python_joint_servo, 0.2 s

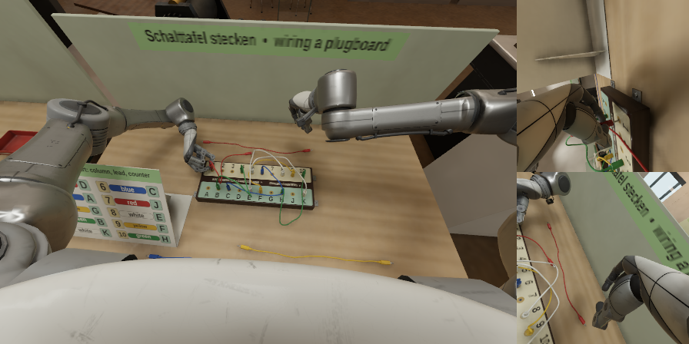R joints 70 54 -85 127 35 -69 66, 596 -101 1028, 9 -17 -98, 86 51 0, 12, tips 16 31 122, 18 71 123, 7 47 80, -11 43 71. L joints 60 43 -99 49 -38 101 -39, 512 215 869, -27 -80 -54, 94 -35 4, 0, tips 18 -41 123, 20 -62 124, 7 -49 68, -11 -46 60. Torso joints 817. Base. Head 4 59. Camera 124 5 1499, 51 4 -86, 7 -100 0
right.servo_j([1.226, 0.947, -1.476, 2.213, 0.603, -1.199, 1.158])
right.gripper.move(0.012)
right.move_thumb(0.016, 0.031, 0.122)
right.move_index(0.018, 0.071, 0.123)
right.move_middle(0.007, 0.047, 0.080)
right.move_ring(-0.011, 0.043, 0.071)
left.servo_j([1.044, 0.754, -1.736, 0.855, -0.671, 1.757, -0.683])
left.gripper.move(0.000)
left.move_thumb(0.018, -0.041, 0.123)
left.move_index(0.020, -0.062, 0.124)
left.move_middle(0.007, -0.049, 0.068)
left.move_ring(-0.011, -0.046, 0.060)
torso.move(0.817)
base.move(0.000, 0.000, 0.000)
head.move(0.070, 1.030)

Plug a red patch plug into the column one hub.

right.move_middle(0.006, 0.047, 0.079)
left.servo_j([1.039, 0.747, -1.738, 0.845, -0.674, 1.754, -0.689])
left.move_thumb(0.018, -0.051, 0.119)
left.move_index(0.020, -0.054, 0.120)
